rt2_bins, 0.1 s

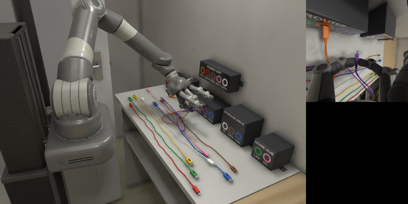R 556 202 80, 41 -59 -70, 10 -73 67, 4, tips 0 -16 157, 30 126 155, 0 11 159, -30 119 162. Camera 123 -699 648, 22 85 -47, 97 -25 0

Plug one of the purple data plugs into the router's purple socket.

0 126 126 123 135 129 133 255 128 128 128 128 128 128 128 128 128 128 128 128
